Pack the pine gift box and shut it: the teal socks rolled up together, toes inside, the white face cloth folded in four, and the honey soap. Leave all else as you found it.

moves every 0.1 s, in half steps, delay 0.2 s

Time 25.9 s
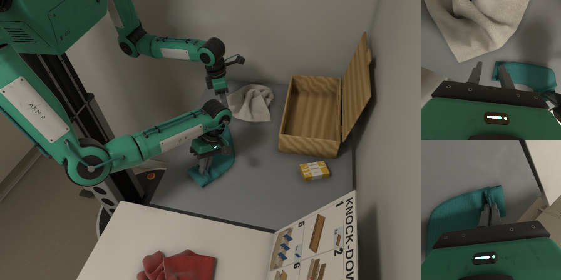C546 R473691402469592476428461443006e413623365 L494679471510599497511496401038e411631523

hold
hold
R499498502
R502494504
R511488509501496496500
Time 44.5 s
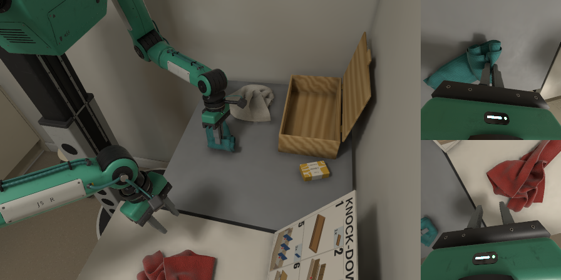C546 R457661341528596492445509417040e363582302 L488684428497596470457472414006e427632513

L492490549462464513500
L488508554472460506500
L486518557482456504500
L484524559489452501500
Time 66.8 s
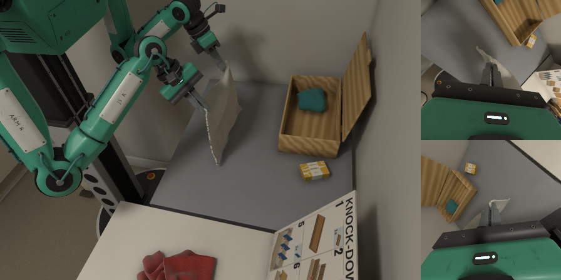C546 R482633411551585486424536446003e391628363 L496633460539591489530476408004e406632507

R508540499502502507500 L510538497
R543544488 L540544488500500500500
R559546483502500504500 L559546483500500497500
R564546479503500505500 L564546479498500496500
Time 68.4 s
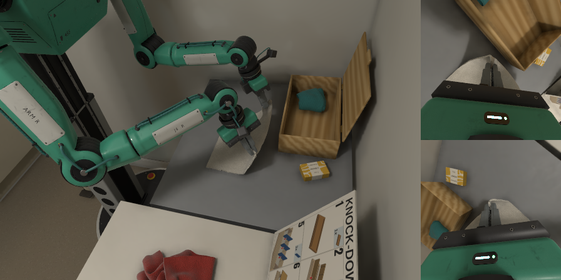C546 R516670399534594490416525451003e412624367 L531670449530595491531481407004e433630497

hold
hold
hold
hold
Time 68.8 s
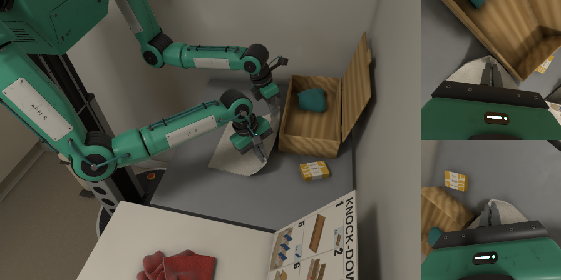C546 R522675398532594491416524451003e416623368 L537675447528596492532482407004e438629495

L503500500
R503500500 L503500500
hold
hold
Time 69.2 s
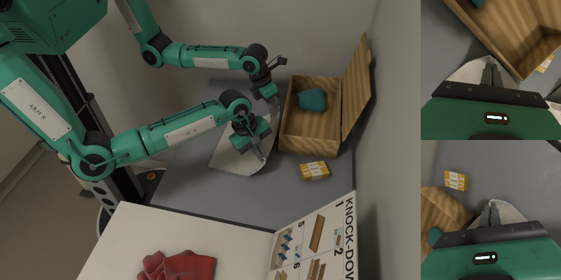C546 R522675398532594491416524451003e416623368 L537675447528596492532482407004e438629495

hold
hold
R470494515483508509500 L479494514508512516500
R443492531465516516500 L459490526512520533500
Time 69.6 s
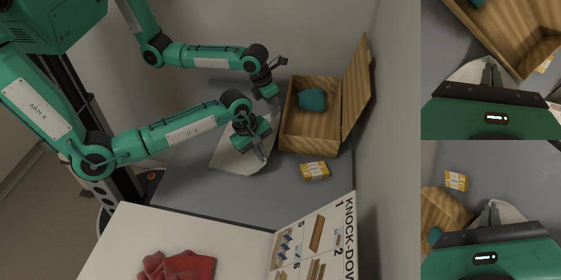C546 R522675398532594491416524451003e416623368 L537675447528596492532482407004e439628494

R429492541460518515500e505506542 L448490533513522538500
R429496538465514513500 L446498534512520537500
R431508533474510507500 L441508530507514533500
R432520528482506504500 L438518527502506530500
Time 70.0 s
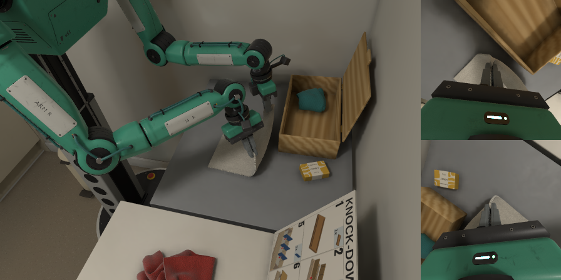C546 R513674402524593471411509455003e417624374 L531674451510599496523493403004e442628496

R432526525487504500500 L436526526500502526500
R435530525490502497500 L439530523498502522500
R443534521492500497500 L443534521498502519500
R451536517496500499500e472508503 L450536519498500516500
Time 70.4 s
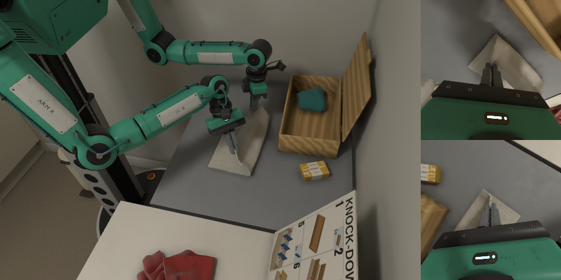C546 R499677409520588456409500459003e411627380 L518677457488599498518500402004e440629498

R458538515497500500500e479506504 L459536516497500513500
R463540514e479506507 L463538514500500510500
R466540514e481506508 L466540514500500510500
R467536512 L469536511499500507500
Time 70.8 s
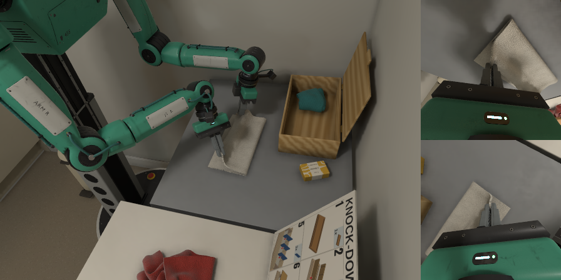C546 R488685413521585452409500459003e403629381 L508685461476597496518500402004e435630501

R479524507 L479522507
R492508501
hold
hold
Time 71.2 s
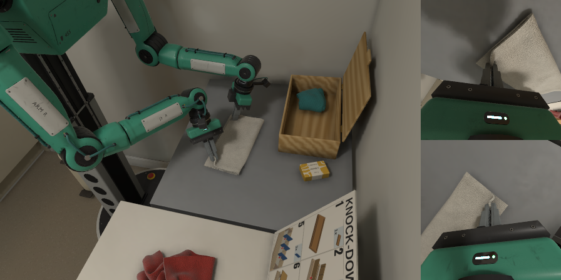C546 R483692415522585452409500459003e400630382 L502693464471596495518500402004e432631502

hold
hold
L497496500
hold
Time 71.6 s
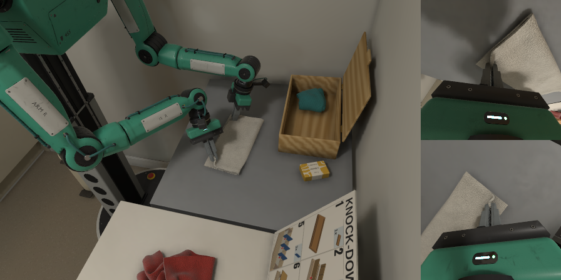C546 R483692415521585452409500459003e399630382 L502693464471596495518500402004e432631502

hold
hold
R498500499500500500537 L497498500499500502536
hold
hold
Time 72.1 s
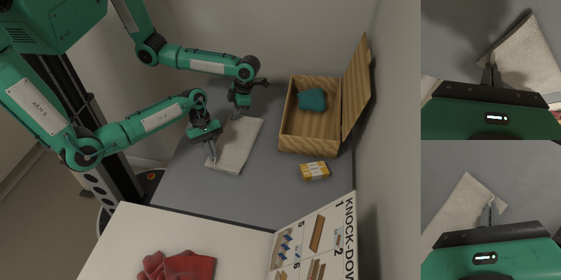C546 R483692415521585452409500459003e399630382 L502692464471596495518500402004e432631502

hold
hold
hold
R494496498 L496496505
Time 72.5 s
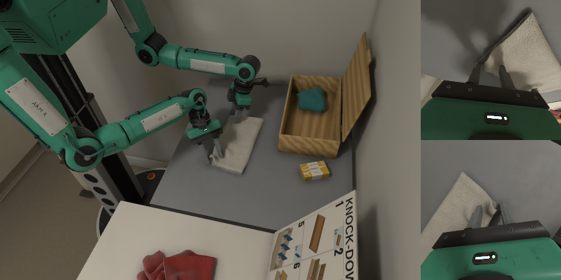C546 R483692415521585452409500459040e399630382 L501692464471595495518500402040e432631502

R485490493 L493490512
R475484490500498500500 L488484521500502497500
R467474487500492500500 L485474529501506493500
R474460487500476497500 L489462527499516482500
R492444491501456496500e483490428 L499446514498530468500e468502557
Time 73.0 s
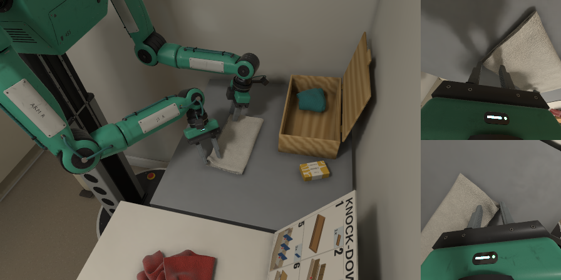C546 R480691414522585453409500459040e397631380 L501691466471596495517500401040e430631504

R514438483501448496500e500484416 L503446492497536462500
R536444464501454496500e513478416 L505458468496532466500
R550456443501464496500e519474418 L504474450495526473500
R560464427501470498500e525468420 L504486437497520478500
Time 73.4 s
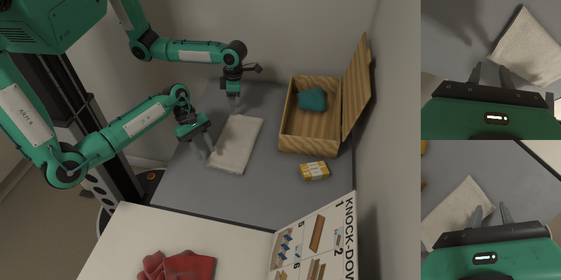C546 R478680411535585461423502436040e393629366 L500681469490599497498497400040e423632514

R566468419501474498500e526466424 L502492433498518480500
R567468418501476498500e526464429 L502494430498516483500
R565468421500476497500e524460430 L500494432498516483500
R565468421501476496500e525456433 L500494432498516480500
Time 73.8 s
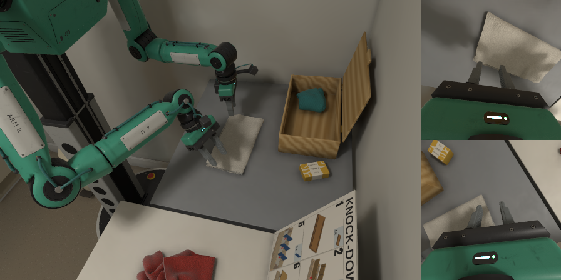C546 R491673397545585471441504420040e397623349 L501678457507600495481497402040e422632513

R565468421502476497500 L500492432498516480500
R564468418501476498500 L500492432496516482500
R551474435500482497500 L501494447498514486500
R523486470 L500496474
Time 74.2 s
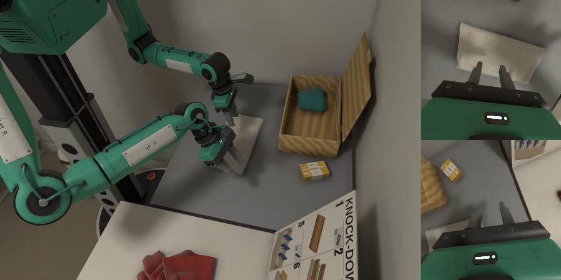C546 R505667380550584480456505410040e402614335 L502677442519598493469499405040e422632509

R504494498500498500500
hold
R498498503
hold
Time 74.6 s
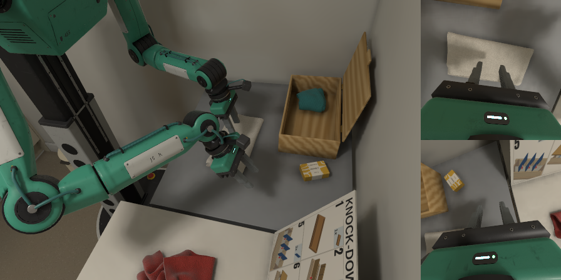C546 R512663371552584485463506407040e404609330 L502676435525596491464501407040e423632506

L499500502
R496500502 L500500503
hold
hold
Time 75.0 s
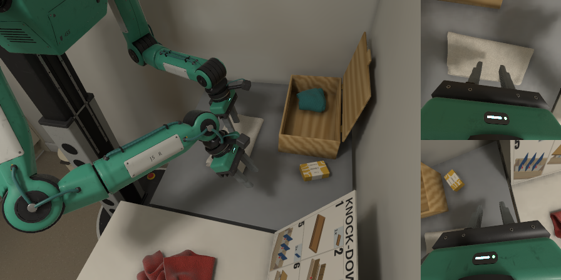C546 R512663372552584484463506407040e404609330 L502676435525596491464500407040e423632506

hold
L498530503500500500530
L498562506
L497576508
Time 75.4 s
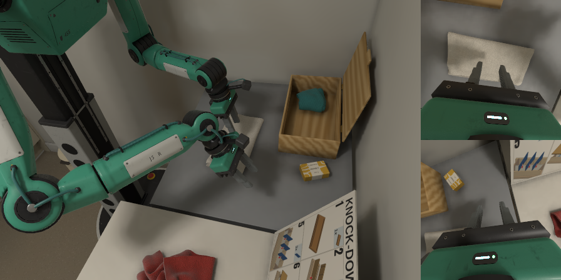C546 R511664372552584484463506407040e404609330 L502676435525596491464500407040e423632506

L498568506
L498554503
L499536502
L499518502
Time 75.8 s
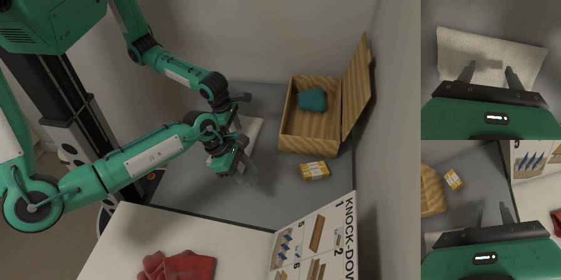C546 R511664372552584484463506407040e404609330 L502690436525596491463501407070e422632507

hold
hold
hold
L498508503500500500490
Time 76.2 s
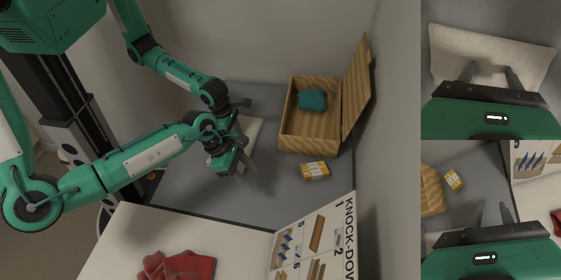C546 R511664372552584484463506407040e404609330 L502694436525596491463500407070e423632506

L498508503500500500490
L498508503500500500490
L498508503499500502490
L498508503499500502490
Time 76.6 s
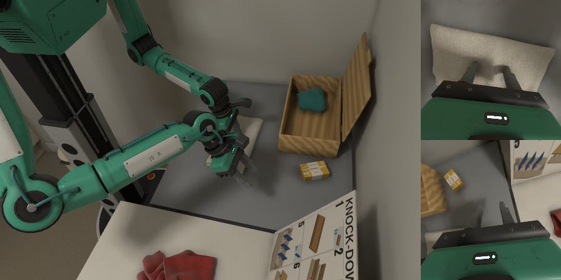C546 R511664372552584484463506407040e404609330 L502694436525596490463500407060e422632506

L496508505502500501490
L495508503502500501490
L496508502500500500490
L498508503500500500490
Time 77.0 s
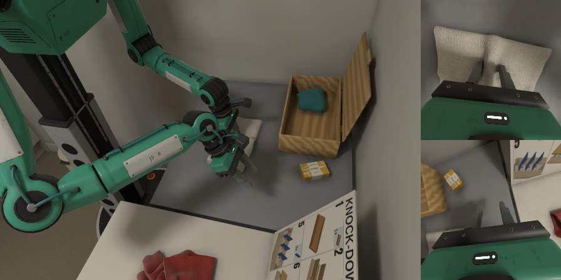C546 R511664372552584484463506407040e404609330 L502694436525596490463500407034e422632506

L498508503500500500490
L496508505500500503490
L496508505500500503490
L496508505502500501492
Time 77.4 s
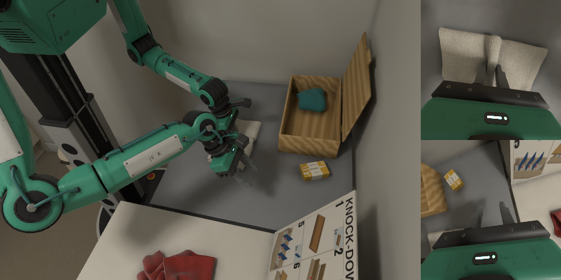C546 R511664372552584484463506407040e404609330 L502694436526596490463500407022e422632506

L496508505500500500493
L496508505500500500495
L496508505502500501495
L498506503502500501495
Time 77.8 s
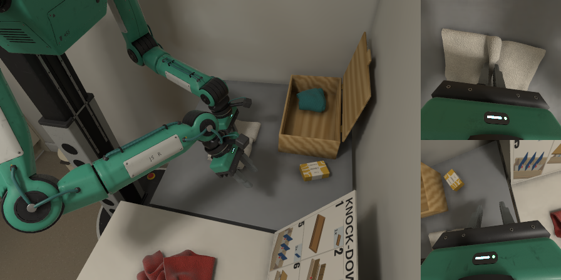C546 R511664372552584484463506407040e404609330 L502694436525596490463500407010e422632506

L499496504
L500480503
L504444501
L510408500
